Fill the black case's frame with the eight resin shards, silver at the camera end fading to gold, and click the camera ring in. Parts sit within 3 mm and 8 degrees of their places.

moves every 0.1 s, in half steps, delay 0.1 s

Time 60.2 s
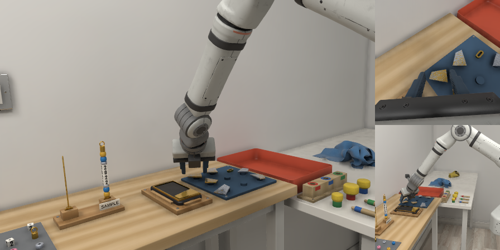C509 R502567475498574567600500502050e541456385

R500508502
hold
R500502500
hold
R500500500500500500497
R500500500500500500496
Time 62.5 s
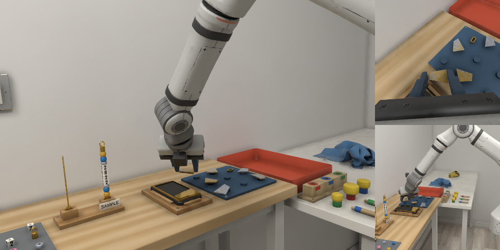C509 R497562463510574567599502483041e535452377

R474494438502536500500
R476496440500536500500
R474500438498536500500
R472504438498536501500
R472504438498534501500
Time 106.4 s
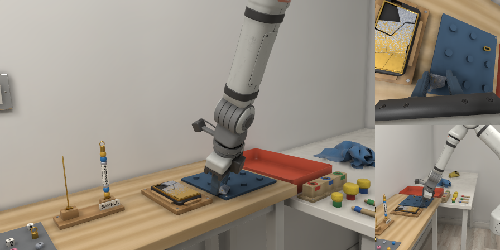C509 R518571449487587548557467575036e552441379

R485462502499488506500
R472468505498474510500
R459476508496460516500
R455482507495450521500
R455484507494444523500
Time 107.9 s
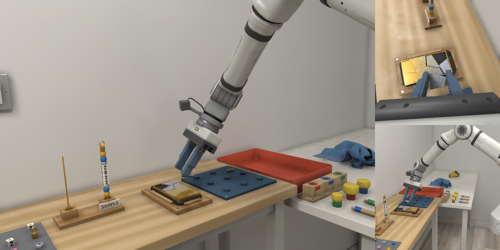C509 R493561453447584484454488588036e555457394

R464508505502448476500
R468510504503458478500
R472510504504468483500
R483510502505482489500
R489510503504490493500
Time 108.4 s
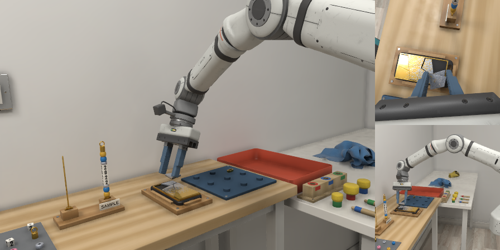C509 R485563454473591469422498563036e544473397

hold
R496500501
hold
hold
hold
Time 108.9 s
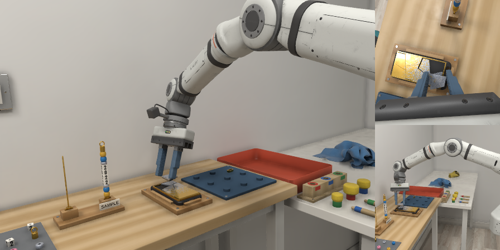C509 R483565454478593470419500559036e541477398

R487502485
R479502470
R474504465
R480506474
R487510485
R494512492
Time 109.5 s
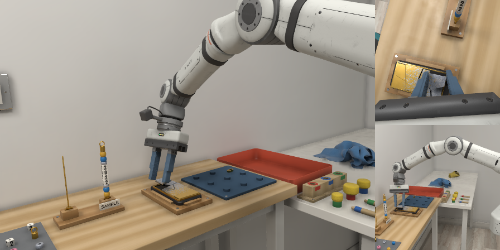C509 R479566449478593470419500559036e539474395

R499510496
R500510498
R502506500
R504504501
hold
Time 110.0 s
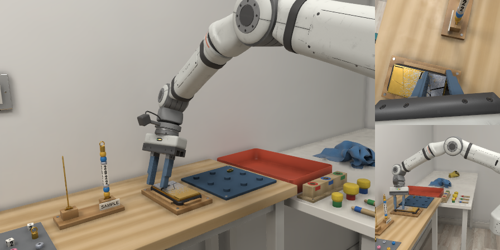C509 R478568448478593470419500559036e538475395

hold
hold
R500500502500498500500
hold
hold
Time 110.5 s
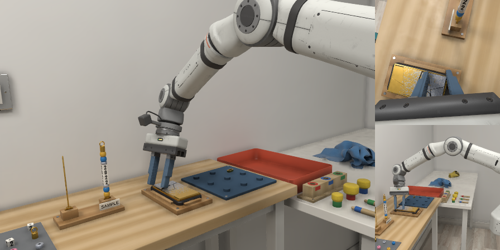C509 R479568448478593470419500559036e538475395

hold
R500500498500500500506
hold
hold
R500498500
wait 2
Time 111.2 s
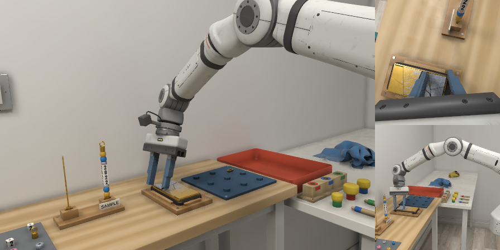C509 R479568448478593470419500558042e538475395

hold
R500492500
R503482503500502502491
R518476513498512508500
R537476526495526513500
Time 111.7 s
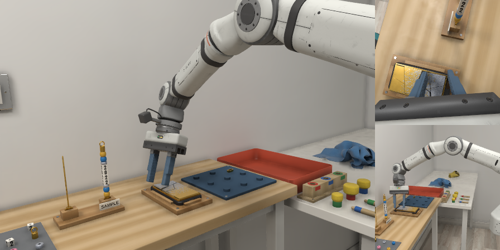C509 R479566448477592470419499559038e539474395

R550478539493542521500
R555482544491554527500
R555486544493562529500
R555490542493564527500
R555492542492564523500
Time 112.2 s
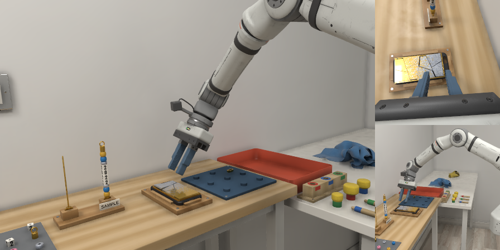C509 R491562458448583480451490587033e552465398

R555494542493564519500
R555496544494566515500
R555498542495566513500
R557500543495566511500
R559502545496566509500
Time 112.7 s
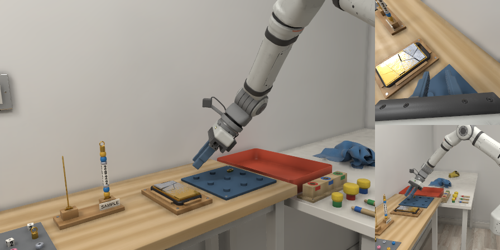C509 R505561469433573510507492599033e564456397

R563504546495568505500
R563504546495568503500
R567508547496568501500
R568512550494566501500
R561512544494554501500
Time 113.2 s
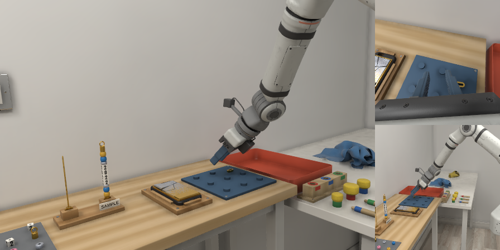C509 R521562481446572544561497579033e569451395

R549514535496540501500
R534512523498524500500
R519510515498514500500
R508504508
hold
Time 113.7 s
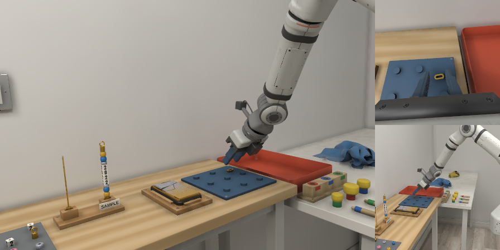C509 R530565488459573554580500561033e570452396

hold
hold
R495514505
R492528508
R491532510
R494524507
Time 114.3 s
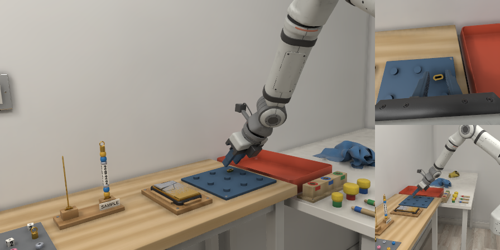C509 R530568489459573554580500561033e569455398

R497514503
R500508502
hold
hold
R500500498500500498481
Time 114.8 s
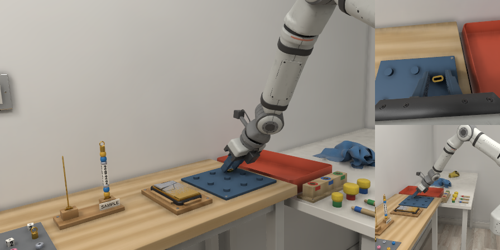C509 R529572490459573554579500561033e569458399

hold
hold
R500498500
hold
hold
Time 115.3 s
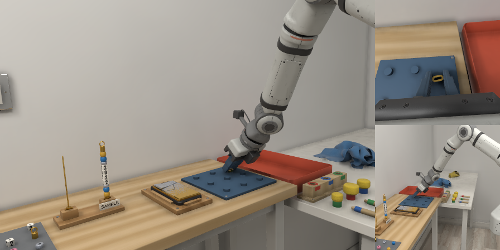C509 R529572490459574554579499561023e568458399

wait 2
R500484500
R499470498
R486464488498498500500
R471472474494498499500
R459480467491500496500
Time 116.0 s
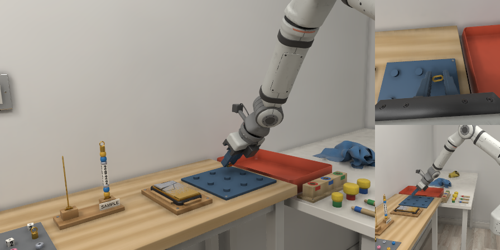C509 R528566488459574553579500561023e569455397

R456482462489504493500
R450486459490506491500
R447488456492506492500
R435490445498510493500
R424490434501512494500
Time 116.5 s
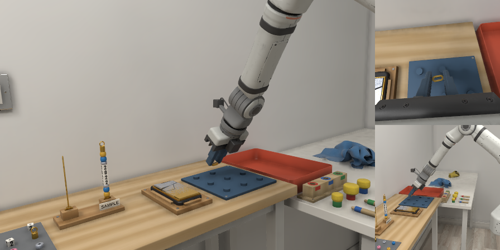C509 R515563479465580549581500558023e561449391

R415492426503514495500
R415496426505512497500
R418500430508510500500
R422502433510508502500
R432504442510504509500
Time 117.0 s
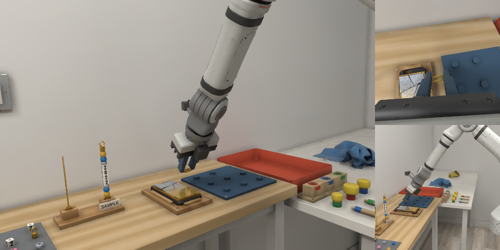C509 R495562461473579556587495550023e547445380

R445506454507502512500
R459508465503500511500
R465510473502498509500
R476510480
R487508486
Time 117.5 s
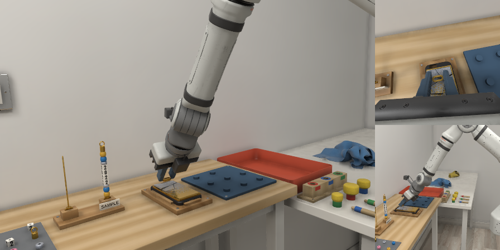C509 R483564451467574559587499549023e539446374

R493502494
hold
hold
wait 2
R491500520
R480502538
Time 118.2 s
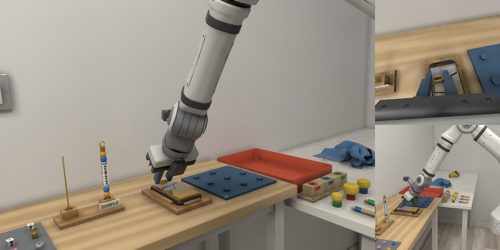C509 R481564450467573559587499549023e538446374

R475506543
R480510532
R487508519
R493510511
R497510505
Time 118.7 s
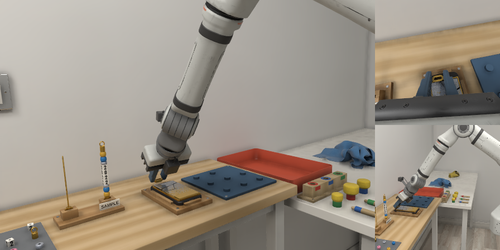C509 R477566458467574559587499549023e536452378

R500508502
R500504500
R500502498
hold
hold
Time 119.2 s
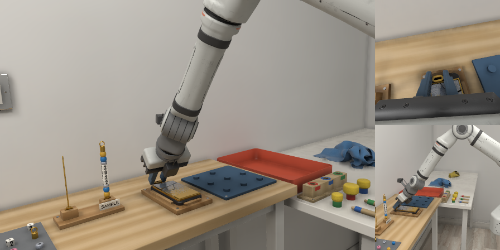C509 R477568458467573559587499549023e536453379

hold
R500502500
R500504500
R500508500
R500512500
R500514500
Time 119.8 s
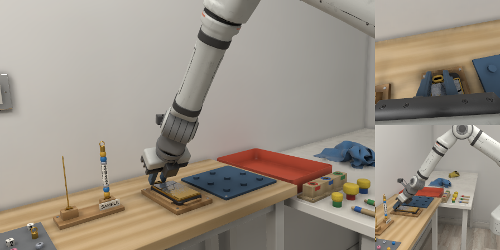C509 R477568458467573560587499549023e535454379

R502514499
R502518499498500500500
R502520499
R502522499
hold
